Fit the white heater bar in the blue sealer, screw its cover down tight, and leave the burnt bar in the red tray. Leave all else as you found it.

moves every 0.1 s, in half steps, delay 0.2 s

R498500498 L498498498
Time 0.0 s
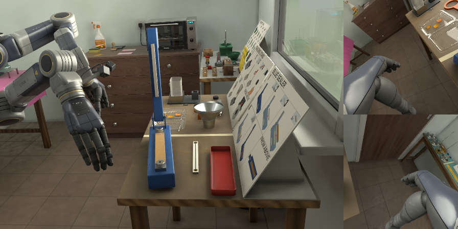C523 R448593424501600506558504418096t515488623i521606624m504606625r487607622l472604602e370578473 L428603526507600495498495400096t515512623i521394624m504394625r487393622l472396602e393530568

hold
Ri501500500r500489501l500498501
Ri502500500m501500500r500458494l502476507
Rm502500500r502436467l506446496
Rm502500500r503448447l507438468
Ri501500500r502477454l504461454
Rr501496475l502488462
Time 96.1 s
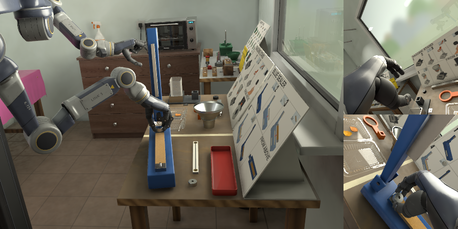C523 R480619515499600499588501547018t516531625i524565625m506564625r490541558l479540553e398597463 L465572595567571522433571478048t515485624i524422625m506421625r490460566l479461559e362512621

R498498500502488500500t500499500i500501500m500501500r500499501l500499501
R498498500502540500500t500499500i500502500m500502500
R498498500500580500500t500498500i500504500m500504500r500500501
R496498498500598500500t501497500i500505500m500505500
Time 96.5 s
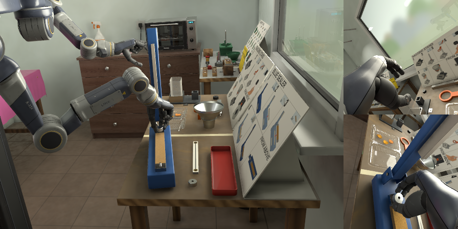C523 R480619515500600500559500581020t516530625i524565626m506564625r490541557l478540552e402596463 L465572596567571522433571478048t515485624i524422625m506421625r490460566l479461559e362512621

R498498498500604498500t500501499i500501500m501500500r500500503l501500502
R500500498500606498500t500503499i500494500m501496500r500500508l501499507
R500498500500608498500t499503500i500494500
R500496500498576498500t500501500i500494500m500496501
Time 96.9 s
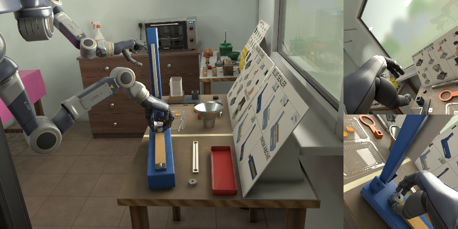C523 R480619515499600500597501525027t516527625i524569626m506568625r490541559l478540553e396597465 L464572596567571522433571478048t515485624i524422625m506421625r490460566l479461559e362512621

R498496498498522498500i500499500m500495501
R498500496500466500500t501505498i499497499m499499499
R498500496500422502500t501511497i499496498m499497497r500500498l500501498
R498500496500400502500t501515496i499493498m499496497r500500497l501500497
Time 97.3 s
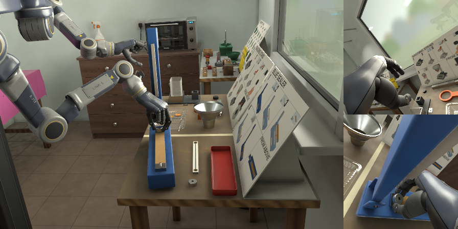C523 R480619515501600500596499474021t514528625i524564626m507564626r490541566l479539559e398594472 L465572596567571522433571478048t515485624i524422625m506421625r490460566l479461559e362512621

R498498498500396500500m500495498
R498498498502396500500t499512497r500500497l501500497
R500498498502396500500r500500497e530492495
R500498498502420498500t500506498i499496499m500497499r500500499l500500499
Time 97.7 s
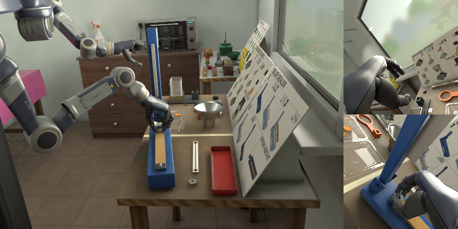C523 R480619515499600499591501541018t516531624i524564626m506564625r490541564l479539557e397597463 L465572595567571522433571478048t515485624i524422625m506421625r490460566l479461559e362512621

R498498498502468500500t501501500i499500500m500499500r500500501l500500501
R498498498500522500500t501499500i500502500m500502500r500500502
R498498498500568500500t500498500i500503500m500503500
R498498498500594500500t500497500i500504500m500504500l500500501
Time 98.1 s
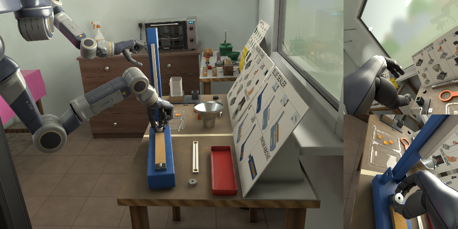C523 R480619515500600500557500582019t516530624i524564626m506563625r491540562l479539555e402596463 L465572596567571522433571478048t515485624i524422625m506421625r490460566l479461559e362512621

R498498498500602500500
R498498500500604500500t499506500i500494500m500496500r499500503l500500503
R500500500500606498500t499506500i500494500m500495500
R500498500500592498500i500493500
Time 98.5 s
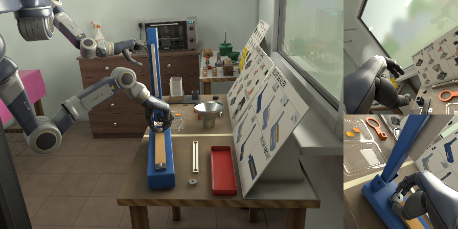C523 R480619515499600500595501532026t516527624i524568626m506568625r491540563l479539557e396597464 L464572596567571522433571478048t515485624i524422625m506421625r490460566l479461559e362512621

Rt501500499i499499499
R500498496498490500500t502507498i499496499m500498499
R498500496498438500500t503512497i499494498m500496498r500500497l500500498
R498500496500404500500t502517496i499493498m500495498l501500497
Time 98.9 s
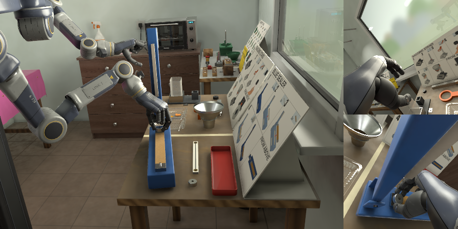C523 R480619516500600501596500472020t513529625i524563626m506564626r490540566l479539559e398594473 L465572596567571522433571478048t515485624i524422625m506421625r490460566l479461559e362512621

R498498496500396500500t501515496i499492498
R498498498500396500500r500500497l501501497
R500500498502396500500t500513496m500495498e526496494
R500498498502404500500t500510497i499493498m500496498l500500498
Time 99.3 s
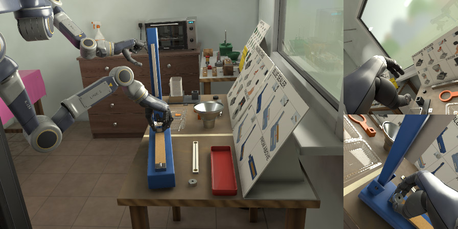C523 R480619515500600500597500524018t516530625i524563626m506563625r490540564l479539557e397597464 L465572595567571522433571478048t515485624i524422625m506421625r490460566l479461559e362512621

R498498498502448500500t500504499i499498499m500499499r500500501l500499501
R498498498502500500500t500499500i500501500m500501500r500500502
R498498498500550500500t500498500i500503500m500503500
R498498498500586500500t500497500i500504500m500504500
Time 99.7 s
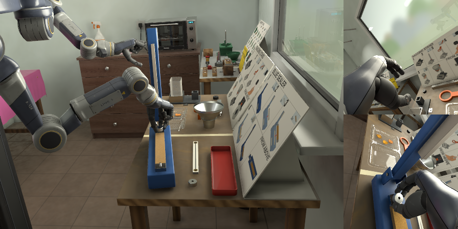C523 R480619515500600500557500582019t516530625i524563626m506563625r490540561l479539555e402596463 L465572596567571522433571478048t515485624i524422625m506421625r490460566l479461559e362512621

R498500500500600500500t501497500i500504500m500504500
R498500500500602500500t500504500i499495500m500498501r500500503l500500503
R500498500500604500500t499506500i499493500
R500498498500604500500t499506500i499492499m500495500
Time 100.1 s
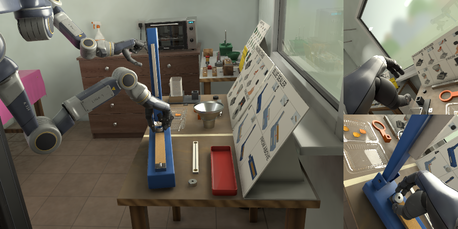C523 R480619515500600500592500539026t516527625i524568626m506568625r490540563l479539556e397597464 L464572596567571522433571478048t515485624i524422625m506421625r490460566l479461559e362512621

R498496498498572498500t500501499i500498499m500494499
R498498498498528498500m500494499
Rt502507498i499495499m500499499
Rt502513498i499493499m500498499r500500498l501501498
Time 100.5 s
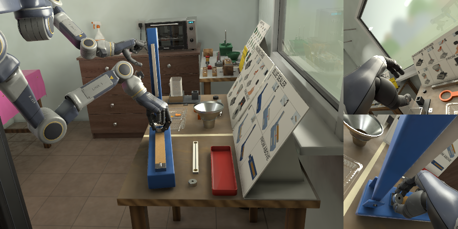C523 R480619515500600501596500471020t514528625i524563626m506564626r490540566l478539559e398593473 L465572596567571522433571478048t515485624i524422625m506421625r490460566l479461559e362512621

Rt502514497i499493498m500498498r500500497
R498498498500494500500i499493498m500496499l501501497
R498498498500484500500r500500497
R498498498500452500500i498492498r500500497l500500498
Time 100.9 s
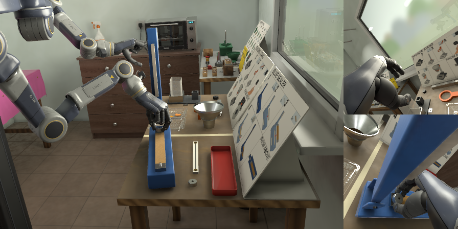C523 R480619515500600500595500469018t514530625i524563626m506563625r490540564l479539558e398593473 L465572595567571522433571478048t515485624i524422625m506421625r490460566l479461559e362512621

R498500498500414502500t501511497m500496498l500500498
R498498498500398502500r500500497l500500498
R498498498500396500500t501513497m500495498l500501498
R498500498502398500500t501514496i499490497r500501497l500501498
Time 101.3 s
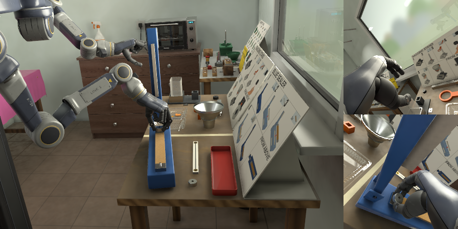C523 R480619515500600500600500496018t514530625i524563626m506563626r490540561l479540556e397596467 L465572596567571522433571478048t515485624i524422625m506421625r490460566l479461559e362512621

R496500498502398500500m500494498e532492497
R496498498502428500500t500507498i499495499m500497499r500500499
R498498498502478500500t501500500i499501500m500500499r500499501l500499501
R496498498500532500500t501498500i499502500m500502500
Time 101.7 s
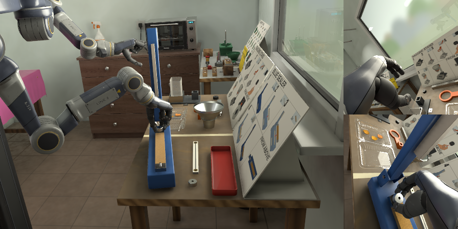C523 R480619515500600499566501575018t514530625i525563626m506563625r490541558l478541553e401596463 L465572596567571522433571478048t515485624i524422625m506421625r490460566l479461559e362512621

R496500498500576500500t501497500i500504500m500503500
R498500498500598500500t501496500i500504500m500504500r500500501
R500498498500602500500t500496500i500506500m500504500r500500502l501500502
R500498498500604498500t500507500i500492499m500499500r500500507l501499506
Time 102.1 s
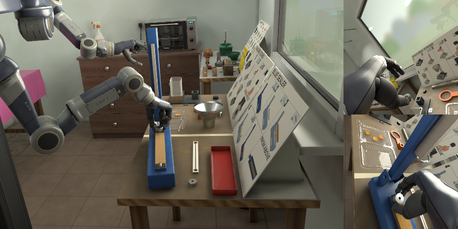C523 R480619515499600500578500563023t514528625i524565626m506566625r490540559l478540554e398597463 L465572596567571522433571478048t515485624i524422625m506421625r490460566l479461559e362512621

R500498500498606498500t500508500i500491499m500499500
R500496500498584498500m500499500
R498496498498534498500t501503499i499497499m500499500
R498498496500478500500t503509497i498496498m500497499r500500499l500500499
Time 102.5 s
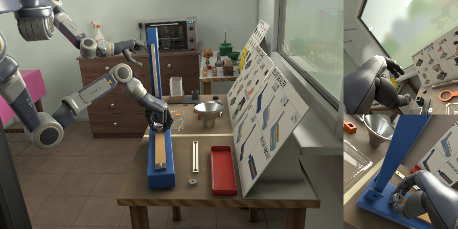C523 R480619515500600501599500488021t514529625i525564626m506567625r490540565l479539558e397595470 L465572596567571522433571478048t515485624i524422625m506421625r490460566l479461559e362512621

R498500496500428502500t504513496i498493498m500494498r500500497l500500497
R498498496500402502500t503515496i498491498m500494498l501500497
R500498498500396500500t501514496i499490497r500500497
R500498498502396500500t499513496r500500497l501501497
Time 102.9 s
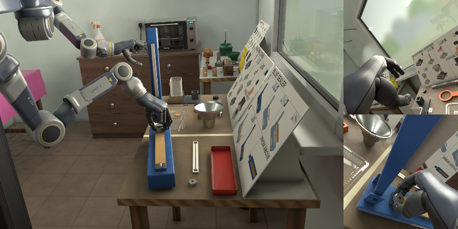C523 R480619515500600500600500498019t515531625i524564626m506565625r490540565l479539558e397596468 L465572596567571522433571478048t515485624i524422625m506421625r490460566l479461559e362512621

R498498498502396500500m500496499e528494493
R498496500502410498500t500509497i499494498m500498499l500500499
R500496500502458498500t501502500i499499500m500499500r500500501l500499501
R500496498502510500500t502499500i500502500m500501500r500500502l500500502
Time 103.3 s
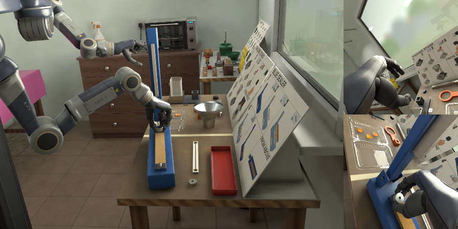C523 R480619515499600499572501570018t515531624i524563626m506565625r490540561l479540555e400597463 L465572596567571522433571478048t515485624i524422625m506421625r490460566l479461559e362512621

R498498498502558500500t501499500i500503500m500503500l500500502
R498498498500592500500t501498500i500504500m500504500
R498498498500602500500t501497500i500504500m500504500
R500498498500604500500t499506500i499494500m500496501r500500503l500500503
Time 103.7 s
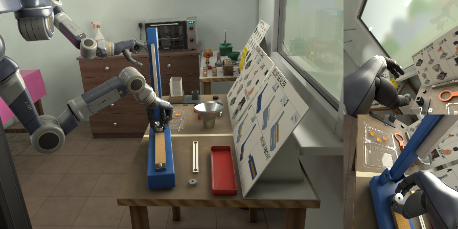C523 R480619515500600500573500569022t515528625i524565626m506566625r490540563l479539556e399597463 L465572596567571522433571478048t515485624i524422625m506421625r490460566l479461559e362512621

R500500500500606500500m500496500
R498498500498600498500m500495500
R498498498498556498500t500501499i500499499m500497500
R498498496498500498500t502508498i499495498m500497499
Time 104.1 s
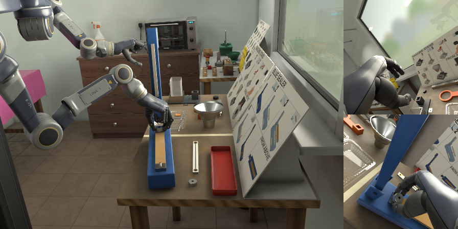C523 R480619515499600501600501497020t515529625i524564626m506566626r490540565l479539559e397595469 L465572596567571522433571478048t515485624i524422625m506421625r490460566l479461559e362512621

R498500496500448500500t503513496i499492498m500495498r500501498l500500498
R498500496500410502500t503515496i499492498m500495498r500500497l501500497
R498498496500396500500t502513496
R498498498500396500500t501514496i498491497r500500497l501501497e506508475
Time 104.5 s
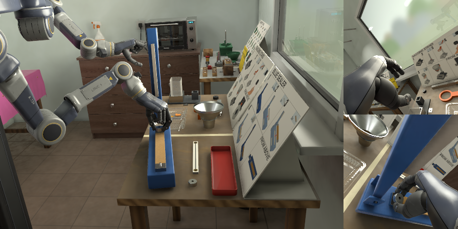C523 R480619516500600500598500482019t514530625i524563626m506565626r490540566l479539560e397595470 L465572596567571522433571478048t515485624i524422625m506421625r490460566l479461559e362512621

R498498498502396500500t501515496i498490497m499494498r500500497
R498498500502400500500t500513497i498491498m500495498l500500498
R500498498502438500500t501505499i500497499m500498499r500500501l500499500
R498498498502490500500t501500500i500501500m501501500l500500501
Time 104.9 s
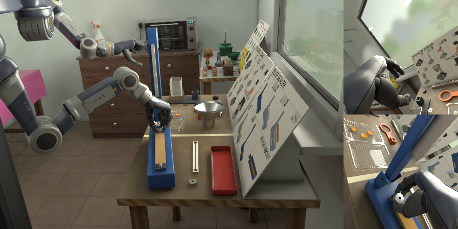C523 R480619515500600499576501564018t515531625i524563626m506564625r491540561l479540555e398597463 L465572596567571522433571478048t515485624i524422625m506421625r490460566l479461559e362512621

R498498498500542500500t501499499i500503500m500503500r500500502l500500502
R498500498500582500500t501498499i500504500m500504500
R498500498500600500500t501497500i500505500m500504500
R498498498500602500500t500499500i500502500m500501500r499500504l500500503
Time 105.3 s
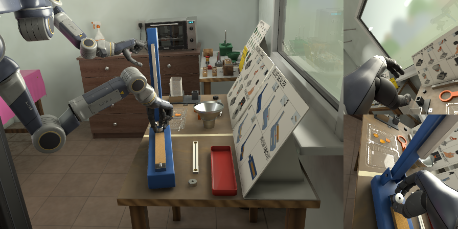C523 R480619515500600500568500573021t515529625i525564626m507566625r491540562l479540556e400597463 L465572596567571522433571478048t515485624i524422625m506421625r490460566l479461559e362512621

R500498500500604498500t499505500i499492499m500495500
R500498500498608498500i499492499
R500496498498580498500t500506500i499492499m500495500
R498496498498536498500t501502499i499498499m500499499
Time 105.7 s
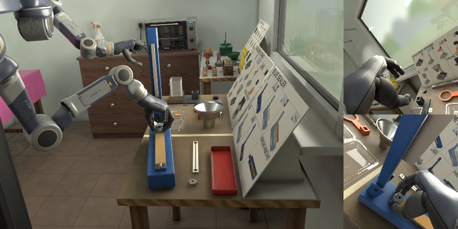C523 R480619515499600501599501515027t516527625i524568626m507569625r490540565l479539558e396596467 L464572596567571522433571478048t515485624i524422625m506421625r490460566l479461559e362512621

R498498496t502508498i499496499m500497499r500500498l500500499
Rt503513496i499494498m499495498r500500497l500500497
Rt503514496i499492498m499494498l501500497
Rt502514496m499494498r500500497
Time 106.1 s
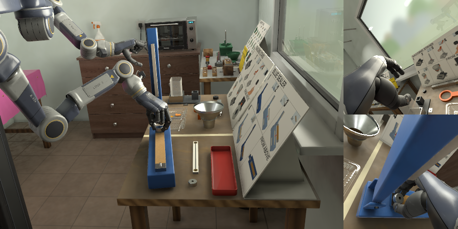C523 R480619516500600500595500469020t514529625i524563626m507565626r490540566l479539559e398593474 L465572596567571522433571478048t515485624i524422625m506421625r490460566l479461559e362512621

R500496498500498500500i498491498r500500497l501501498
R500496496500492500500l501500498
R498498496500476500500r500500497l500500498
R498498498502440502500t501514496r500501497l500500498e485516469
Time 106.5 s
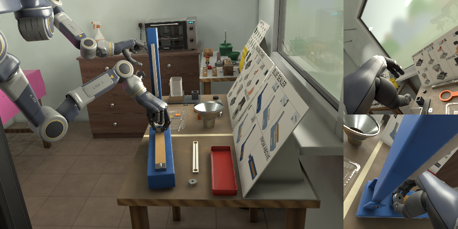C523 R480619516500600500595500469018t515530624i524563626m506564625r490540562l479540556e398593474 L465572596567571522433571478048t515485624i524422625m506421625r490460566l479461559e362512621

R498498498502408502500
R498498496500396500500t500514496m501496498r500501497l500501498
R498498498500396498500
R498498498502396500500
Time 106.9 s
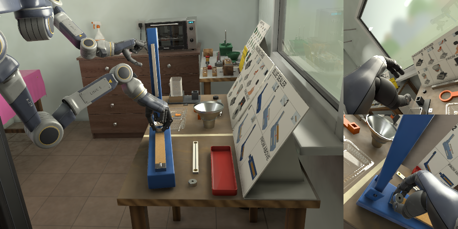C523 R480619515499600500599501512018t516530624i524563626m505563625r490540559l479540554e396596467 L465572596567571522433571478048t515485624i524422625m506421625r490460566l479461559e362512621

R498498498502402500500t500511497i499493498r500501499l500501499
R498498498502444500500t500504499i500497499m500498499r500501500l500500499
R498498498502494500500t500499500i500501500m500501500r500500501l500500501
R498498498502546500500t500498500i500502500m500502500
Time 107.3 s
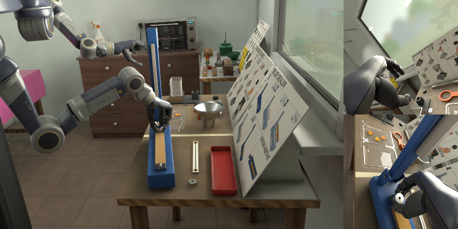C523 R480619515500600499569501572018t515530624i524563626m506564625r490541557l478541552e401596463 L465572596567571522433571478048t515485624i524422625m506421625r490460566l479461559e362512621

R496498498500584500500t500497500i499504500m500503500
R496498500500600500500t501496500i499504500m500504500
R498500500500602500500t500503500i500500499m499500500r500499507l501498507
R500500498500604500500t499507500i500492499m499500500r500499508e496484549
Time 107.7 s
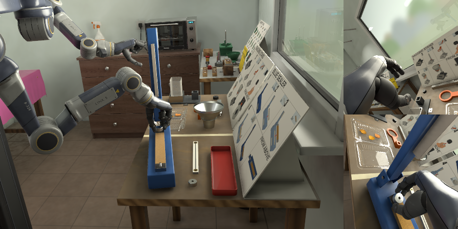C523 R480619515500600500581500558023t515528625i524566626m507566625r490541558l478541553e398597463 L465572596567571522433571478048t515485624i524422625m506421625r490460566l479461559e362512621

R500498498500606500500t499507500i500492499m500499500
R498498500498570498500t500501500i500496500m501501500
R498498498498516498500t502506498i499498499m500498499
R498498496500462502500t503511496i499496498m500495498r500500498l500500498
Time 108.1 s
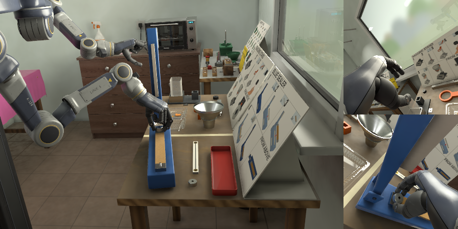C523 R480619515500600501598501482021t514529625i524564626m506567625r490540565l479539559e396594472 L465572596567571522433571478048t515485624i524422625m506421625r490460566l479461559e362512621

R498500496500418502500t503515495i498494497m500493498r500500497l501500497
R498498496500398500500m500495499
R500498498500396500500i499493498r500500497l501501497
R500498500502396500500t499512497i499492498r500500497
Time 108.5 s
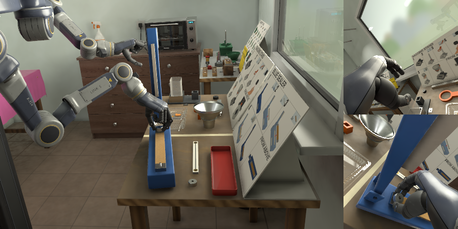C523 R480619515499600500600501504019t516531624i524564625m506565624r490540564l479539558e396596468 L465572596567571522433571478048t515485624i524422625m506421625r490460566l479461559e362512621

R498498500502394500500l500500498
R498496500502422498500t500506498i499496499m500498499r500500499
R500496498504474498500t501500500i500501500m501500500r500500502l500500501
R498498498502528500500t501499500i500502500m500502500r500500502l500500502
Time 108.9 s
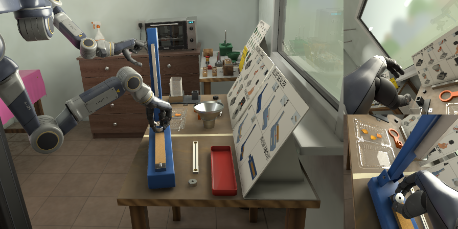C523 R480619515499600499567501574018t515531624i524564625m506565625r490540561l479540555e400596463 L465572596567571522433571478048t515485624i524422625m506421625r490460566l479461559e362512621

R498498498500572502500t501498500i500504500m500503500
R498498500500596500500
R498498498500602498500e476498526
R500498498500604500500t498505500i500495500m500497501r500500503l500500503
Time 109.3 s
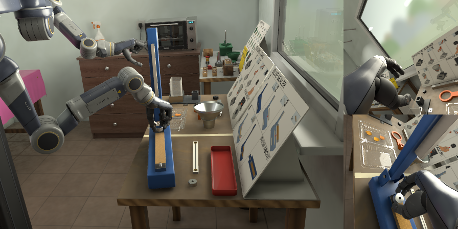C523 R480619515499600500576501564023t516528624i524566625m506566625r490540563l479539557e399597463 L465572596567571522433571478048t515485624i524422625m506421625r490460566l479461559e362512621

R500500498500608500500t498505500i500495500
R500498498498588498500t498505500i500495500m500496501
Rt500502499i500499499m500499499
R498498496498484500500t502507498i499497499m500497498r500501499l500500499
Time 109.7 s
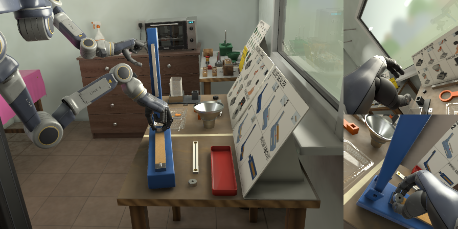C523 R480619515499600501600501501022t516529625i524566625m506566625r490540564l479539558e396595471 L465572596567571522433571478048t515485624i524422625m506421625r490460566l479461559e362512621

R498498496500434500500t504513496i499496498m500496497r500500497l500500497
R498496496502404500500t503514496i499494498m500495498l501500497
R498496498500396500500r500500497
R500494500500396500500t500512497r500500497l501501498
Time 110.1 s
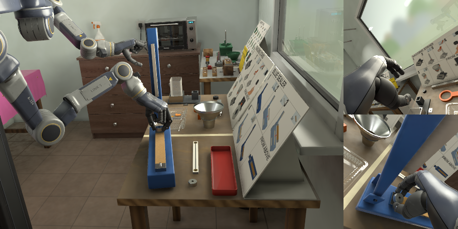C523 R480619515500600500600500496019t516530624i524564625m506564625r490540564l478539558e396595469 L465572596567571522433571478048t515485624i524422625m506421625r490460566l479461559e362512621

R500494500502396500500i499492498l500500498
R498492500504406500500r500500497l500500498
R498492500504444498500i499493498r500500497l500500498
hold
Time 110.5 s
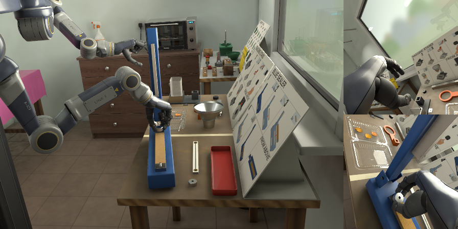C523 R480619515499600499573501569018t516531624i524565625m506564625r490540561l479540555e400597463 L465572596567571522433571478048t515485624i524422625m506421625r490460566l479461559e362512621

Rt501513496i499494499r500501498l500501498
hold
R498496500
R498486498r499501499l500501498
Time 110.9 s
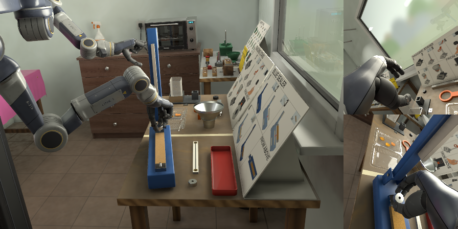C523 R480618515500600500554500584018t515531624i524564625m506564625r491540558l479540553e403596463 L465572596567571522433571478048t515485624i524422625m506421625r490460566l479461559e362512621

R500472498
R504454498498498500500
R514446499498492500500r500501499e533478527
R540464500500480500500
